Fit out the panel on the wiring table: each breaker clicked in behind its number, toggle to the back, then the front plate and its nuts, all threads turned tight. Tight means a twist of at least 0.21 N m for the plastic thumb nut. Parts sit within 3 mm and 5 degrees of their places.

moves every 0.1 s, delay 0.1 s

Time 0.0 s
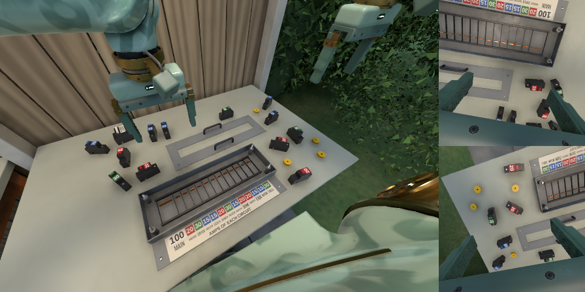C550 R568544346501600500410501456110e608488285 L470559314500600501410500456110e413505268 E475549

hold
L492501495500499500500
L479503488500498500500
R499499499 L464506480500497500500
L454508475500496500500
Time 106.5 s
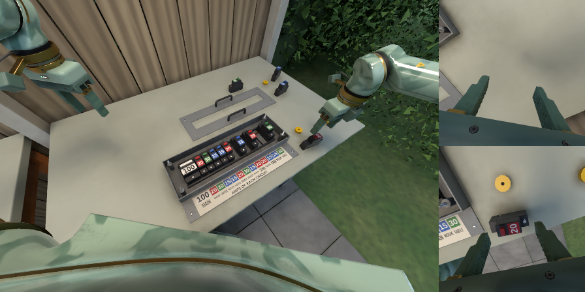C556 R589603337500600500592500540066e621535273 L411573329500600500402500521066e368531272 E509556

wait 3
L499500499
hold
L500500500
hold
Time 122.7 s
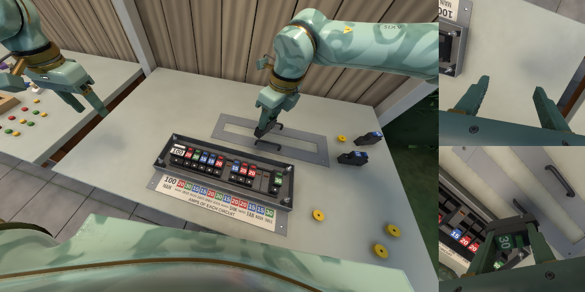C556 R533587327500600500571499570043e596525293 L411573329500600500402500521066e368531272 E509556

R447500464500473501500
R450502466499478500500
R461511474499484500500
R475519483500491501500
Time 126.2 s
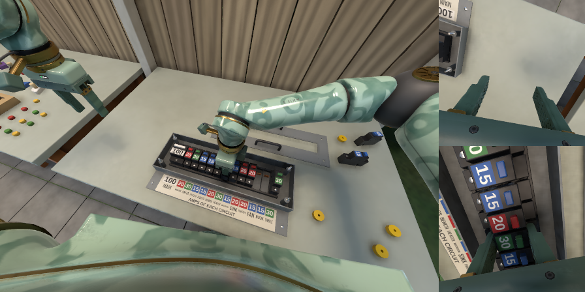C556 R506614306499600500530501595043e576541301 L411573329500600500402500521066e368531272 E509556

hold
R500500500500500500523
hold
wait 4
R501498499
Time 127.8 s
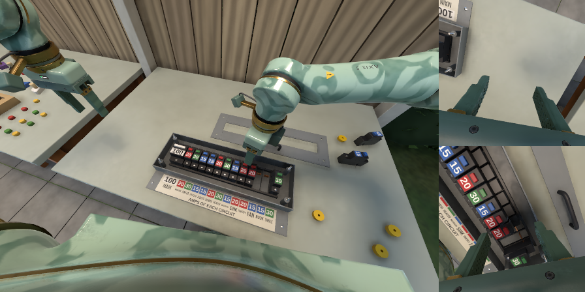C556 R528596308499600500556501583066e595530294 L411573329500600500402500521066e368531272 E509556

R565506505499525499500
R565506505499526500500
R564507505500527500500
R565507505500528499500
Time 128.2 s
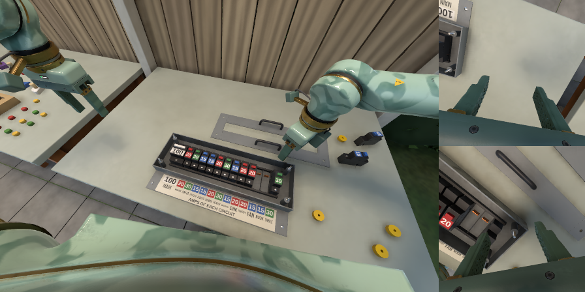C556 R556598311498600500583502556066e617532278 L411573329500600500402500521066e367531272 E509556

R565506505500527499500
R565506505500526499500
R565507505500525499500
R565507505500523499500
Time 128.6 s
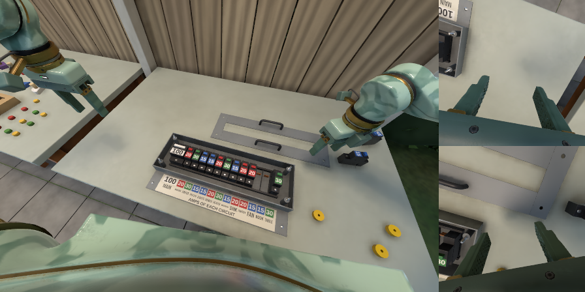C556 R584601314499600500598501519066e629535260 L411573329500600500402500521066e368531272 E509556

R564506505500521499500
R562506505500518499500
R552505504500513499500
R540504503500509499500
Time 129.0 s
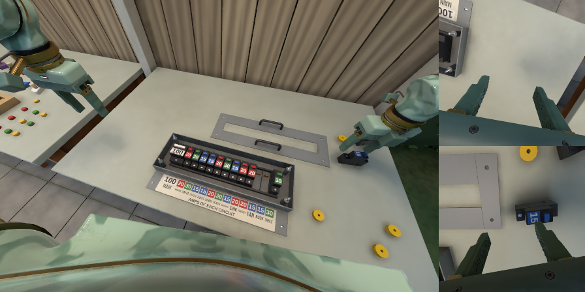C556 R611603316499600500599501489066e634537249 L411573329500600500402500521066e367531272 E509556

R523502502500505499500
R509501501
hold
hold
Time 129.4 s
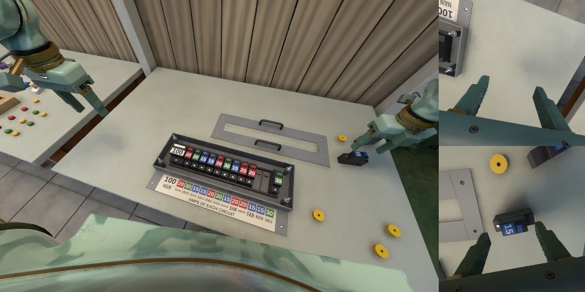C556 R619604317500600500599500483066e635537247 L411573329500600500402500521066e368531272 E509556

hold
hold
R500511497
R501522496
R502525497
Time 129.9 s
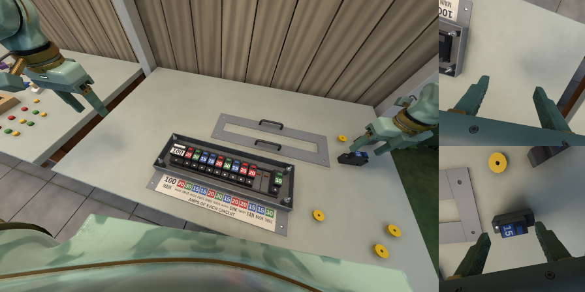C556 R619608316500600500599500483066e635538247 L411573329500600500402500521066e368531272 E509556

R501521498
R500512499
hold
hold
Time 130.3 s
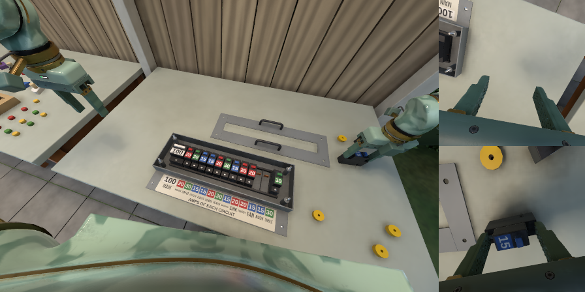C556 R619615316500600500599500483066e634541248 L411573329500600500402500521066e367531272 E509556

R500499500500500500465
hold
hold
hold
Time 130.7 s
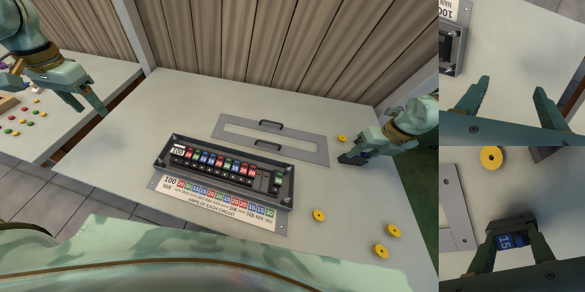C556 R620615316500600500599500483043e634541248 L411573329500600500402500521066e367531272 E509556

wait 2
R499484499
R499466499
R499451499500498500500
R496444499499495500500e501480496
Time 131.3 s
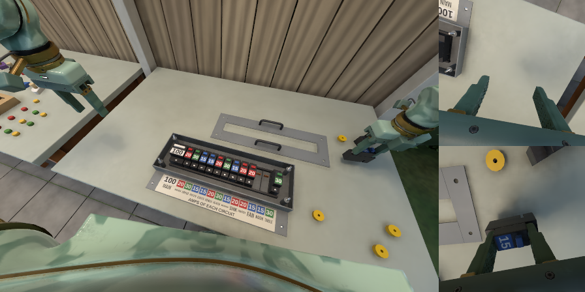C556 R619605316500600500599500484043e635539246 L411573329500600500402500521066e367531272 E509556

R480452495499488500500e500481498
R462465491499481500500
R448481487500475500500
R441493485500470500500
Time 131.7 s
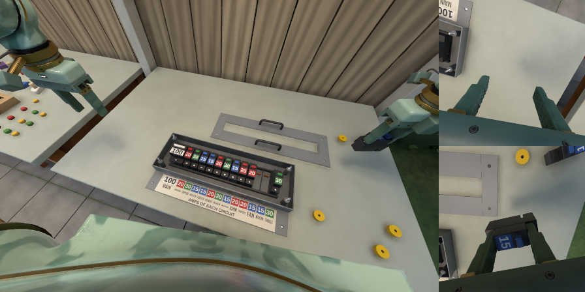C556 R608587313500600500600500505043e635531245 L411573329500600500402500521066e367531272 E509556

R438499485499467500500
R438500485499466501500
R438501485499465501500
R438500485500465501500
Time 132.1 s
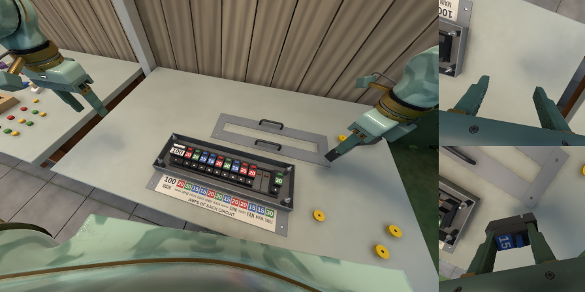C556 R582586306501600500585500552043e632529253 L411573329500600500402500521066e367531272 E509556

R438500484500466501500
R438500484499468501500e474490541
R438500485499472501500
R441502485500476501500
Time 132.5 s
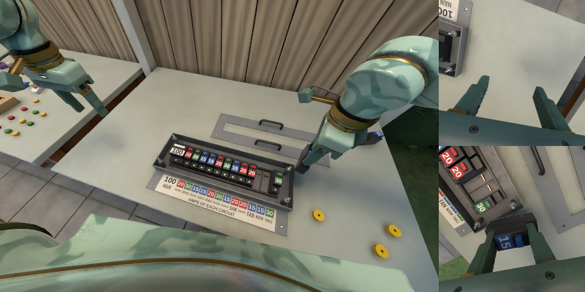C556 R555586300501600500550500587043e623526269 L411573329500600500402500521066e367531272 E509556

R455511488500483501500
R471519493500490501500
R486519496
R496514498
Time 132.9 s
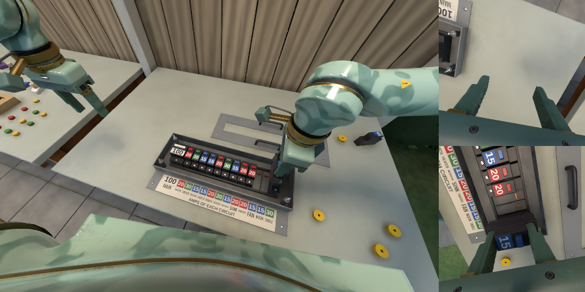C556 R539592296500600500530500595043e610527284 L411573329500600500402500521066e368531272 E509556

hold
R500501499
hold
hold
R500511501499500500500
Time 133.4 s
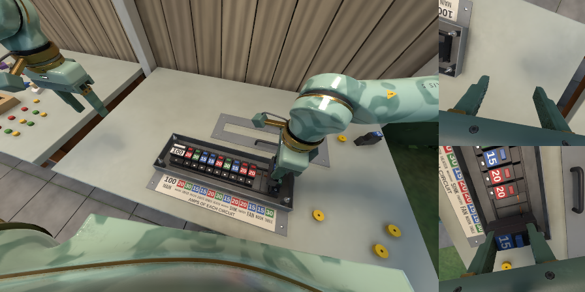C556 R538595296500600500530500595043e609529285 L411573329500600500402500521066e368531272 E509556

R500522501
R500525500
R500525500
R500522500
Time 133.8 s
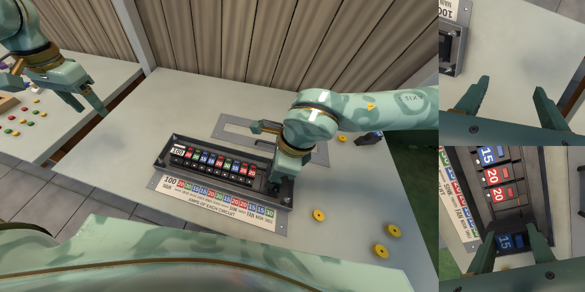C556 R538602296500600499530501595043e609534286 L411573329500600500402500521066e368531272 E509556

R500517500
R500513499
R500512499
R501511499
